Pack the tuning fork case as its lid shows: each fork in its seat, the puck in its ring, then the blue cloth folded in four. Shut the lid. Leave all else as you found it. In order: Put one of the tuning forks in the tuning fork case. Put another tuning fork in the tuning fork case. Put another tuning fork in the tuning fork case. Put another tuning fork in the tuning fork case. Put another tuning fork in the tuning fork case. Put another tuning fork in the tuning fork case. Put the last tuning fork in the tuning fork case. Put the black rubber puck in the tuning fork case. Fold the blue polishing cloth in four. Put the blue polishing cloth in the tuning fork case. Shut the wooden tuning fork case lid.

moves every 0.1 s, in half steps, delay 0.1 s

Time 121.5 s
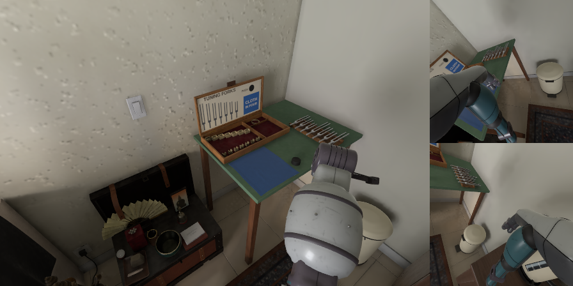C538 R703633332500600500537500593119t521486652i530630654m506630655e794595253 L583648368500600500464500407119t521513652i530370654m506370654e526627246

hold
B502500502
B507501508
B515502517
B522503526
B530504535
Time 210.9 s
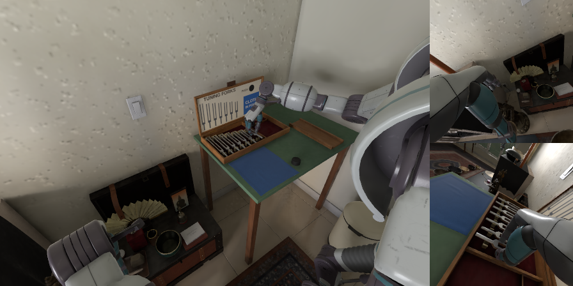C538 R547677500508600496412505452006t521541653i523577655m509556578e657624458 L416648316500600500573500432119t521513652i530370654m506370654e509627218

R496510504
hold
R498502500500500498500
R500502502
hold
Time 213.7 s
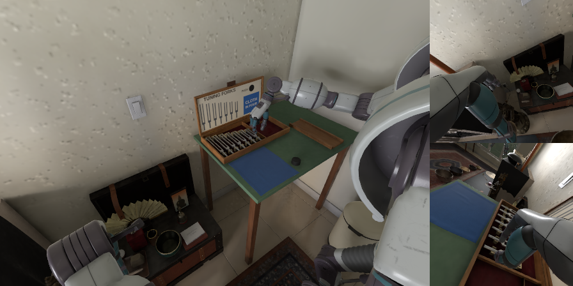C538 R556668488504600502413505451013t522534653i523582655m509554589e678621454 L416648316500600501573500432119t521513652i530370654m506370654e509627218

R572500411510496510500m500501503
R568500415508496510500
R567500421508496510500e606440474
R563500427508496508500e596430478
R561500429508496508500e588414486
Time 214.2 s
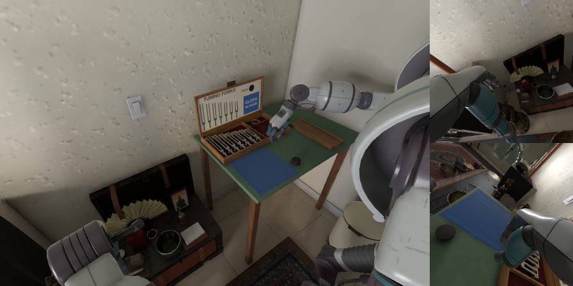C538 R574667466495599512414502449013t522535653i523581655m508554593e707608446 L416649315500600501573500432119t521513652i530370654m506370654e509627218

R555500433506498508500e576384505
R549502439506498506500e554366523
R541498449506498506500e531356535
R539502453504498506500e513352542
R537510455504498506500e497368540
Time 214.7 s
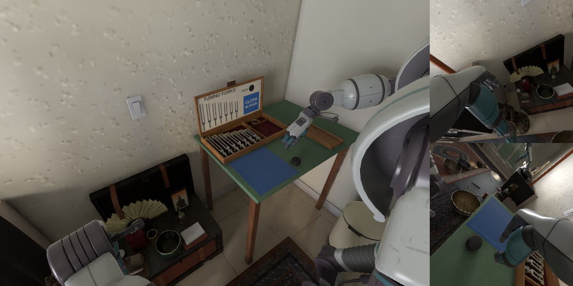C538 R587667450489597519415501447013t522535653i523581655m508555593e720573451 L416648315500600500573500432119t521513652i530370654m506370654e509627218

R533520457504496504500e485406532
R523528472e502478504
R512532490500500502500
R504524498
hold
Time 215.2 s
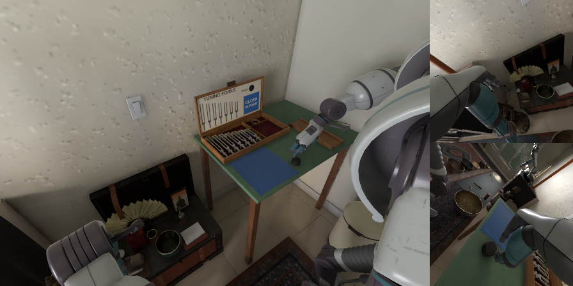C538 R593673442486597522416500446013t522535653i523581655m508555593e720567452 L416649315500600500573500432119t521513652i530370654m506370654e509627218

hold
hold
R498502498t500498500i500502500
R498504498t500495501i500505500
R498506500t500491501i499508500
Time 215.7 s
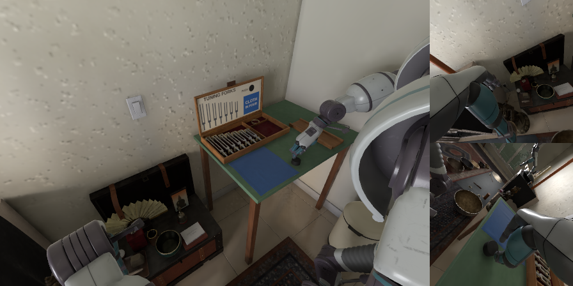C538 R592674442486597522416500446014t522534653i523582655m508555593e721569451 L416648315500600500573500432119t521513652i530370654m506370654e509627218

R496506500t500489500i499510500
R496506500t500489500i499511500
R496508500t500492500
R498520500
R500532498t500498500
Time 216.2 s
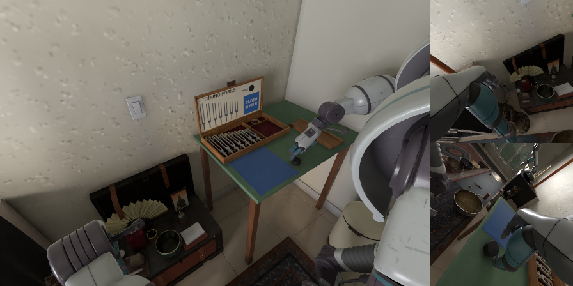C538 R591676442486597522416500446035t521520654i522596655m508555593e721575449 L416648315500600500573500432119t521513652i530370654m506370654e509627218

R500534500
R500528500
R500518500
hold
hold
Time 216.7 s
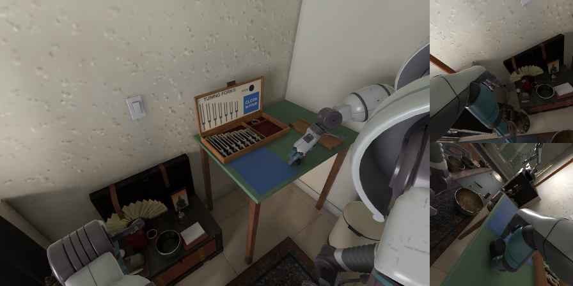C538 R592683442486597522416500446036t521519654i522597655m508555593e722583446 L416648316500600500573500432119t521513652i530370654m506370654e509627218

hold
Rt500505500i500496500
R500500500500498500500t500508500i500492500
Rt500511500i501490500
Rt500511500
Rt500503499i500495499m500500499
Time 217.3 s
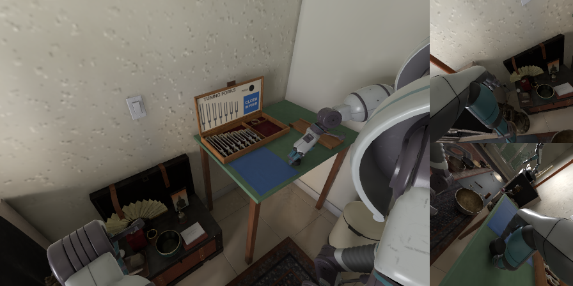C538 R591683442486597522416500445024t521527654i522588655m508555593e722582446 L416648316500600500573500432119t521513652i530370654m506370654e509627218

Rt501508498i501490498m500500496
Rt501514496i502484496
Rt501516496i502484496m500500496
R500488500t501516497i502484497m500500496
R500466500m500500496
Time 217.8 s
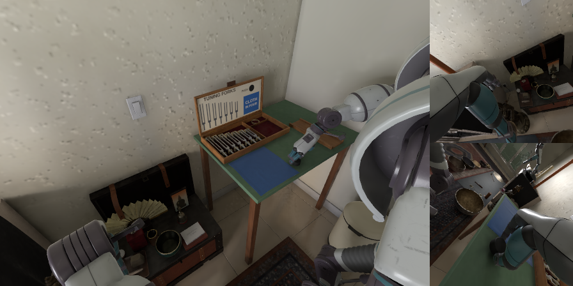C538 R592683442486597522416500445020t521530653i522586654m509555588e722581447 L416648315500600500573500432119t521513652i530370654m506370654e509627218

R500444504t502515497m500500496
R496430512i502484496m500500496
R489436530e483424534
R479458554m500500496
R471480579
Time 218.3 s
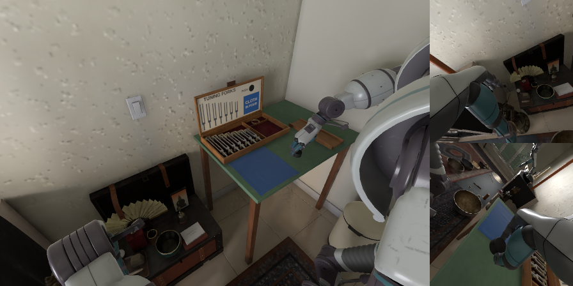C538 R590668447486597522416500445020t521530653i522585655m509555582e719565454 L416649315500600500573500432119t521513652i530370654m506370654e509627218

R466492595
R464500599i502485496m500501498
R462500601
R462498601
R462500601
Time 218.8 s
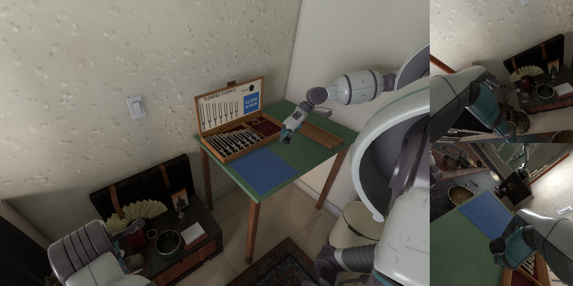C538 R581666472485597521416499445021t521530653i523585654m509556579e713589452 L416648316500600500573500432119t521513652i530370654m506370654e509627218

R462500601504502500500
R464500601
R464500601
R464500601
R462500601
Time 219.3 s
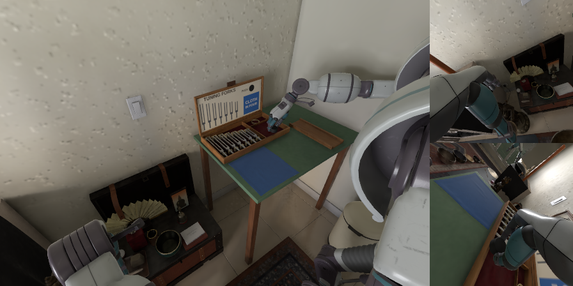C538 R571666499485596522416499445021t521530653i523585654m509556579e696605456 L416648316500600500573500432119t521513652i530370654m506370654e509627218

R462500603
R464500601
R464500601
R466502599
R468502593
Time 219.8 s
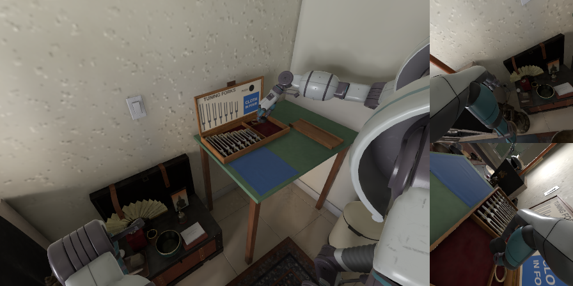C538 R561666525485597521416499445021t521530653i523585654m509556579e672612463 L416648316500600500573500432119t521513652i530370654m506370654e509627218

R473510576
R481526554
R491536532
R498538514
R502528504
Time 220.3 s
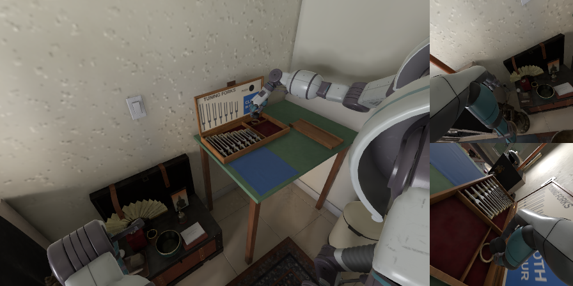C538 R555671541485597521416499446021t521530653i523585654m509556579e658613466 L416649316500600500573500432119t521513652i530370654m506370654e509627218

R504514500502500500500
hold
hold
hold
R500514504
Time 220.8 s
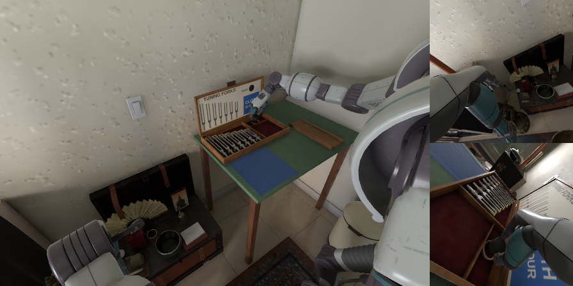C538 R555674541485596522416500445021t521530653i523585654m509556579e658614465 L416648315500600500573500432119t521513652i530370654m506370654e509627218

R500526506
R500526502
R500514500
R500508500
R500508500
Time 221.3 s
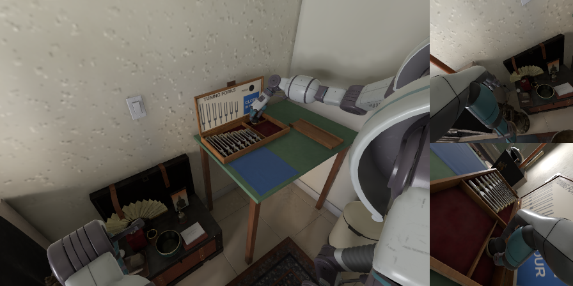C538 R556679542485596522416500446021t521530653i523585654m509556579e656616464 L416648316500600500573500432119t521513652i530370654m506370654e509627218

R500510500
R500510500
R500510500
hold
hold
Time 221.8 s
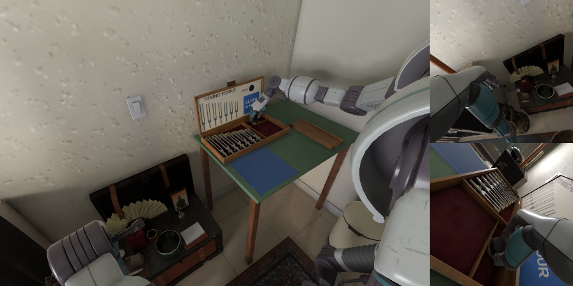C538 R556680541485596523416500446021t522529653i523585654m509556579e656616464 L416648315500600500573500432119t521513652i530370654m506370654e509627218

R500494502
R500484502500500498500
R498476502e508484506
R500478500
R502486498
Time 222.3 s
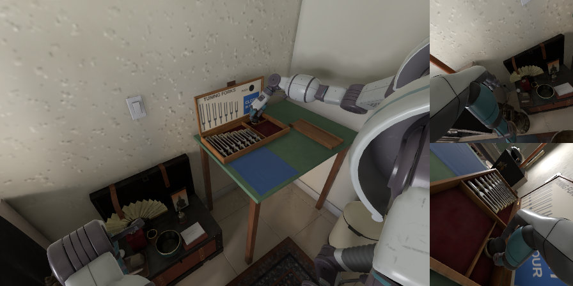C538 R556676542486596523416501446021t522529653i523585654m509556579e657614465 L416648316500600500573500432119t521513652i530370654m506370654e509627218

hold
hold
hold
hold
R500508500
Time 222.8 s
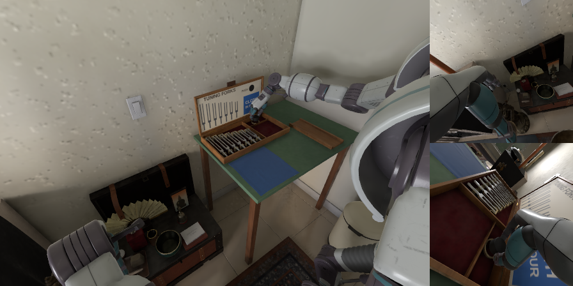C538 R556676542486596523416500446021t522529653i523585654m509556579e657614465 L416648316500600500573500432119t521513652i530370654m506370654e509627218

R500514500
R500516500
R500510502
R500508500
R498508500
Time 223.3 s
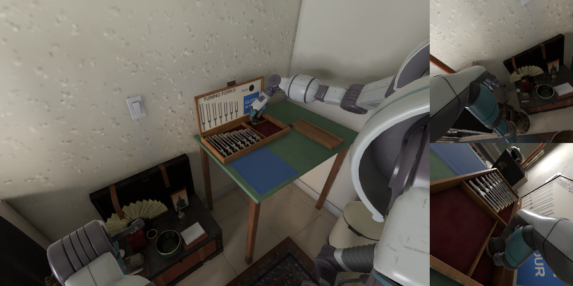C538 R556679542486596523416500446021t522529653i523585654m509556579e656615465 L416648316500600500573500432119t521513652i530370654m506370654e509627218

R498510500
R500510500
hold
R500504500
hold
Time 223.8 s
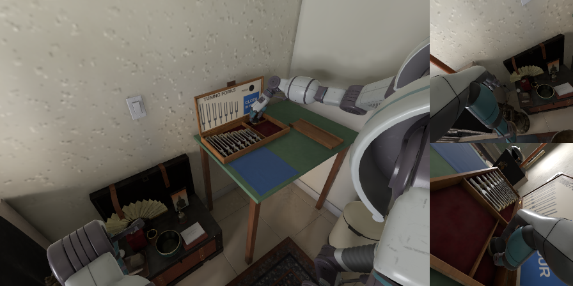C538 R556681542486596523416500445021t522529653i523585654m509556579e656615464 L416648316500600500573500432119t521513652i530370654m506370654e509627218

hold
Rt501512498i502489498
Rt500504499i500496499
Rt500499500i500501500
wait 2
Rt500499500i500501500
Rt501497500i500502500
Rt500495500i499506500m500499504
R500500500i499506500m500500507
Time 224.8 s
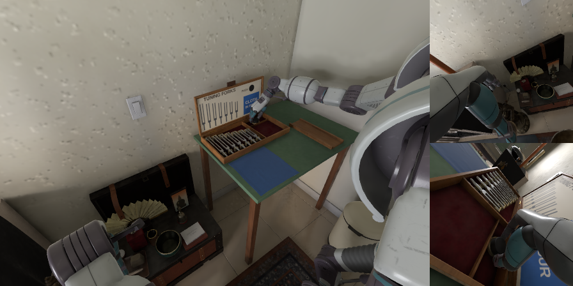C538 R556681542486596523416500445027t522525653i522589654m509556579e656615464 L416648315500600500573500432119t521513652i530370654m506370654e509627218

Rm500500507
Rt500499500i500501500m500500508
Rm500500506
R500496500m500499506
R502482496
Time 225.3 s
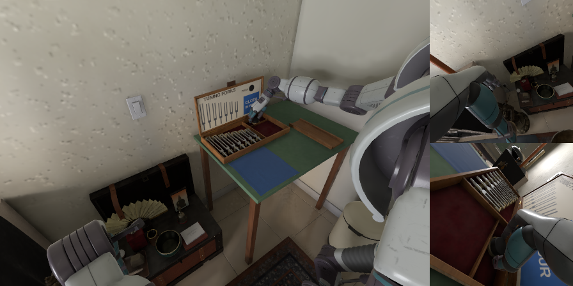C538 R556681542486596523416500446032t521522653i522593654m509555591e656615464 L416648315500600500573500432119t521513652i530370654m506370654e509627218

R506462490500502500500
R510442478500504500500t500501500
R513432466498508500500
R515448448494518502500
R513472436492528502500
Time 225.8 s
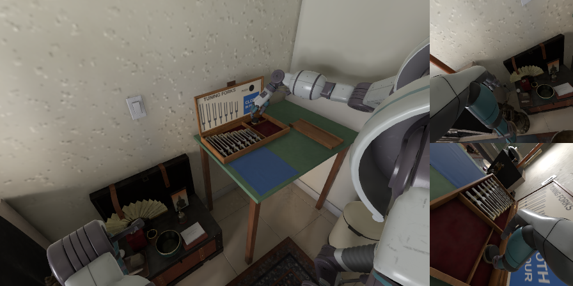C538 R558667534487597523412500452031t521523653i522593654m509554592e668612464 L416648315500600500573500432119t521513652i530370654m506370654e509627218

R511494426492536502500
R509498422490538502500e578490475
R509500420490538502500e572486477
R507500422492538504500
R509502422492536504500
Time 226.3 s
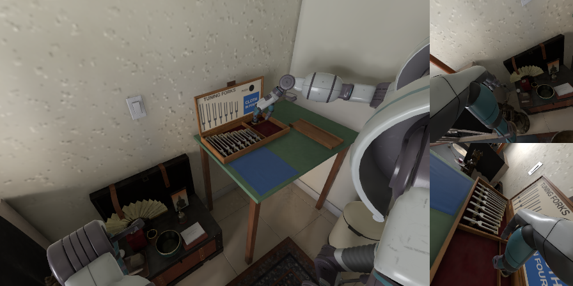C538 R561666514493598519401496485031t521523653i522593654m509554592e688610457 L416648315500600500573500432119t521513652i530370654m506370654e509627218

R509500424490536504500
R507500432490534502500
R505502440492528500500
R505500456496520500500
R504498472498514502500
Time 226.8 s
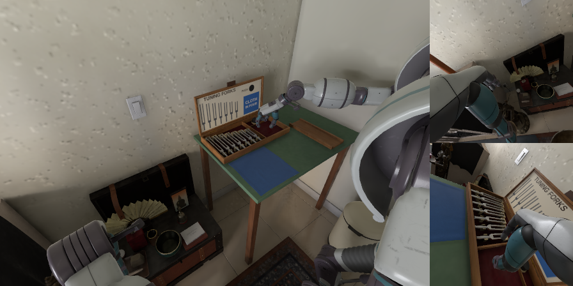C538 R563666497496599514401495513031t521523653i522593654m509554592e698610451 L416648315500600500573500432119t521513652i530370654m506370654e509627218

R502500486498508502500
hold
hold
hold
hold
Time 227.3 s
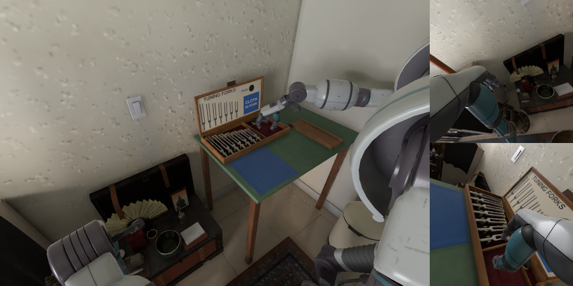C538 R563666495496599513402494517031t521523653i522593654m509554592e699610450 L416648316500600500573500432119t521513652i530370654m506370654e509627218

Rt500499500i500502500m500500501
Rt500491502i501511502m499498512
Rt500480502i502523502m498513539
Rt500470500i505527500m497548557
Rt501476498i505520498m498573547
Rt500482497i506515497m499563523
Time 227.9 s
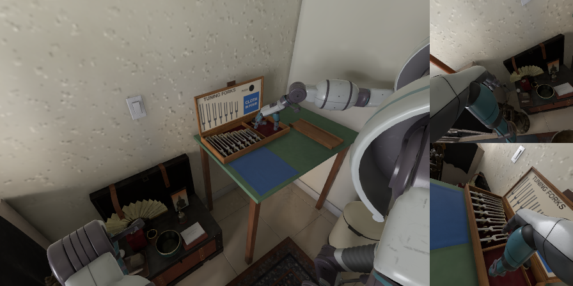C538 R563666495496599513402494517093t521495654i526622656m506595651e699610450 L416648316500600500573500432119t521513652i530370654m506370654e509627218

Rm500534503
Rm500512499
Rt500499500i501501500
R498500498t500499500 B499500499
R492500496500498498500 B499500497
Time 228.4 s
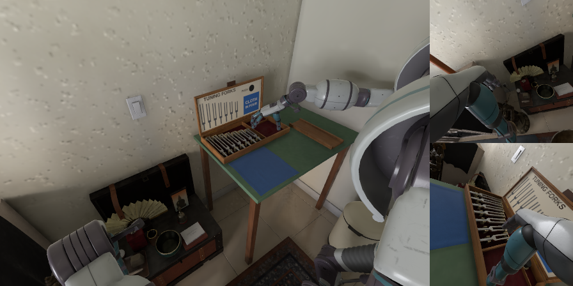C538 R563666495496599513402494517119t521486652i530629654m506630654e699610450 L416648316500600500573500432119t521513652i530370654m506370654e509627218

R484500494 B500500494
R476500494500496500500 B500500491
R468502493500494500500 B500500487
R464502489500494500500 B500500485
R458500487500494502500 B500500482
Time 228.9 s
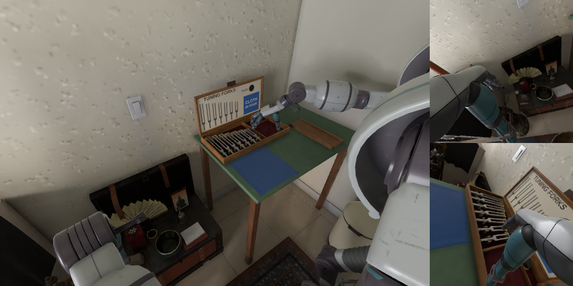C538 R563666495497599514402495516119t521486652i530629654m506630654e698614448 L416648323500600500570500429119t521513652i530370654m506370654e505627222

R454500485500492502500 B500500481
R450498487500492500500 B500500479
R446500485500492500500 B500500478
R444500483500490500500 B500500477
R446500483500490500500 B500500477
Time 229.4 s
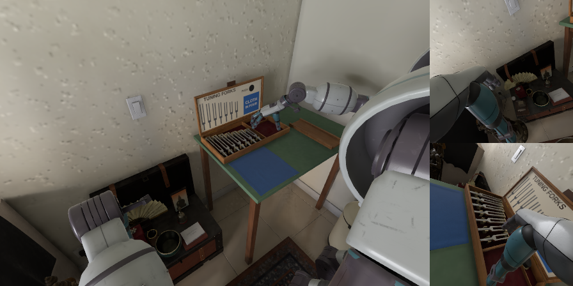C538 R563666495497599513402494517119t521486652i530629654m506630654e696621444 L417648338500600500565500424119t521513652i530370654m506370654e498627230

R446498485500492500500 B500500477
R450500485500492500500 B500500478
R452500485500492500500 B500500480
R456500487500492500500 B500500482
R460498489500494502500 B500500484
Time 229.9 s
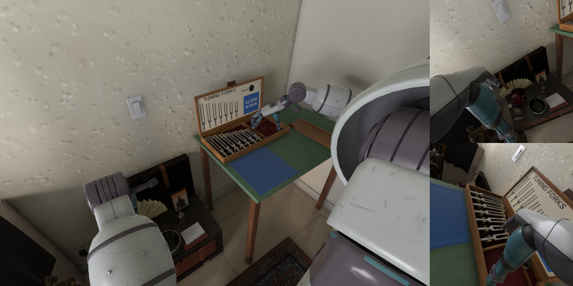C538 R563666495497599513402495517119t521486652i530629654m506630654e693625440 L419648353500600500559500419119t521513652i530370654m506370654e491627239

R468500491500494502500 B500500486
R474500492 B500500488
R482500494500498500500 B500500492
R490500496500498500500 B500500495
R496500498
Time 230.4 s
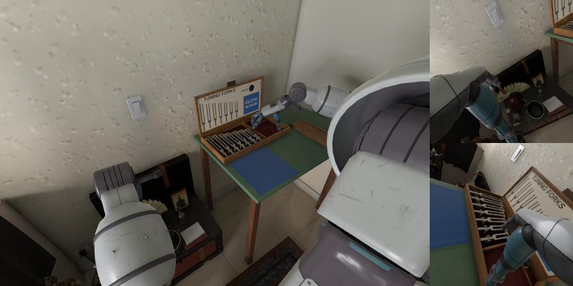C538 R564666495496599513402494517119t521486652i530629654m506630654e693627438 L421648361500600500555500417119t521513652i530370654m506370654e488627244

hold
hold
hold
R500500492500504500500t500502500i500499500m500499500 L520504512t500499500i500501500m500501500
R502500484498508500500t500505501i500495500m500496500 L542508523500502500500t500496501i500504501m500504500
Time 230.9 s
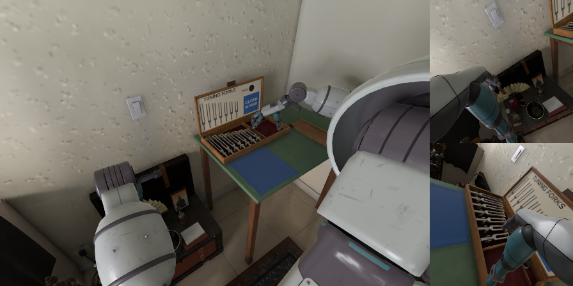C538 R564666494496599513402494518119t521486652i530628654m506630654e693627438 L422649362500600500555500417119t521513652i530371654m506370654e489628244

R504502478498510500500t500508501i500493500m500492500 L565512537500504500500t500493501i500507501m500508500
R506500472498512500500t500511501i500493499m500490500 L581514547500504500500t500491501i500509501m500510500
R505502464496516500500t500512501m500489500 L589516552500504500500t500490500i500510500m500511500
R505500460496518502500i500494499m500489500 L591516552500504500500t500489500i500510500m500511500
R505502458496520500500t500504499i500492500m500489500 L591516552500504498500t500489500i500510500m500511500
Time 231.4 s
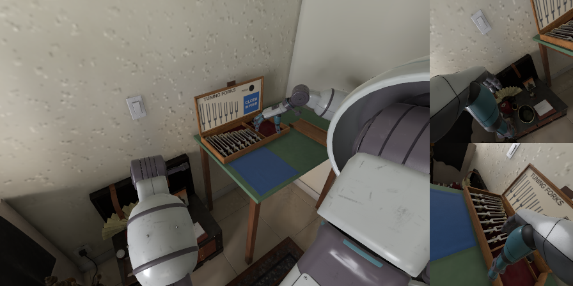C538 R565666486497599511405494531093t522502655i530616654m506616654e696631433 L443652374500600500553500415095t522500653i530385655m506384654e492633249

R507502456496520500500t500501498i500490500m500489500 L593516552500504498500t500489500i500510500m500511500e521536536
R505502456496520500500t500504499i500489500m500489500 L591516554500504498500t500489500i500511500m500511500
R507502456496520500500t500508500i500489500m500489500 L593518554502504498500t500489500i500510500m500511500
R505502456496520500500t500510500i500489500m500489500 L591516554502504500500t500489500i500511500m500511500
R505502456496520500500t500511500i500490500m500494500 L591518552500504500500t500490500i500510500m500506500
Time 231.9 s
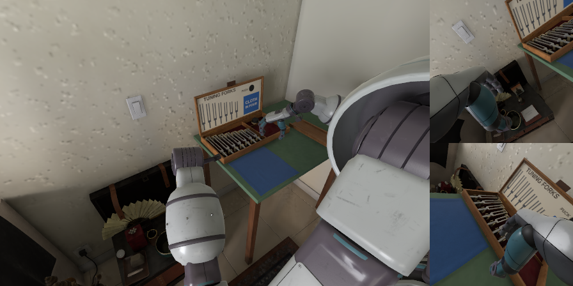C538 R567667474499600507413495548069t522509653i530599655m506599654e697637425 L467657388500600501550500413062t522483653i530401655m506401655e498643259

R505502456496520500500t500510500i500495500m500495500 L591516552500504498500t500498500i500505500m500505500
R505502456496520500500t500510500i500496500m500496500 L593516552500506498500t500498500i500503500m500504500
R507502456494520500500t500501500m500498500 L593516552t500498500
R507502456494520500500t500505499i500493499m500496499 L591516552500504500500t500495499i500505499m500501499
R505502456496520500500t500501500i500499500m500499500 L591516554500504500500t499500500i500501500m500501500
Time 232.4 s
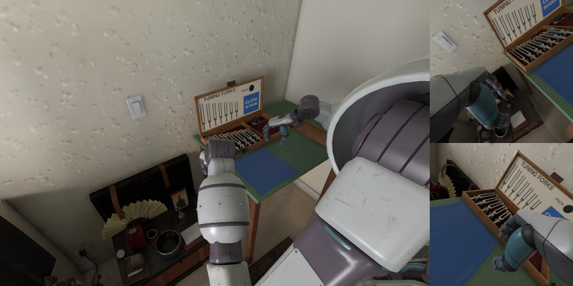C538 R568667462498600503423497564052t522520653i530591654m506593654e697643416 L492661402501600500547500412049t522477653i530408655m506408654e505652273

R505502458496520500500t500501500m500500501 L591516554502504498500t500499500i500501500
R505502460496518500500t500506500i500499500m500499500 L591518552502504498500i500498500
R505506464496516498500t500502500i500502500m500501500 L591518552500504500500
R503510468498514498500t500502500m500500499 L591516552500504500500
R502516474498512500500m500501500 L587516550500504500500
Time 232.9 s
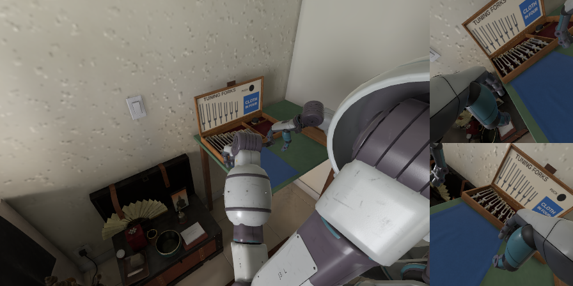C538 R570669452499600500435499576047t522524653i530591654m506592654e695649407 L516666416501600500544500410048t521476653i530408654m506408654e517660289

R502522482498508500500 L573524543502504500500
R502522488498504500500 L557530531502504500500
R502520492 L532534517
R500514496 L512532508
R498508500 L504520502500500498500
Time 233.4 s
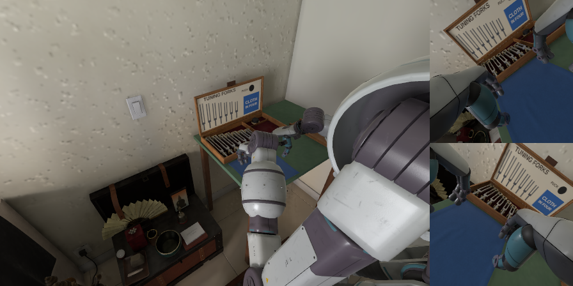C538 R570674449498600499438500578048t522524653i530592654m506592654e695651402 L529673424501600500541500409048t522476653i530408654m506408654e525664294

hold
hold
hold
hold
R500514500 L494514496
R500530500500498500500 L490528494500502500500
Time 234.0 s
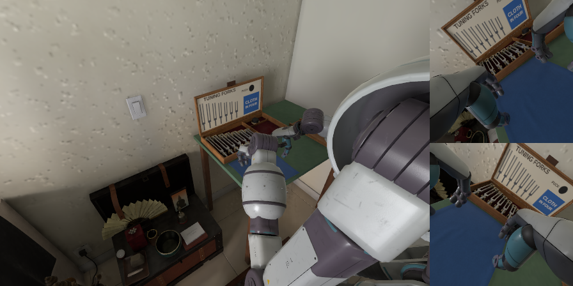C538 R570675449498600499438500578048t522524653i530592654m506592654e695651402 L528675424502600500541500409048t522476653i530408654m506408654e525664293

R500540500 L492538494
R500538500 L494536496
R500532500 L496532498
R502522500 L498522500502500500500
R500512500 L500512500
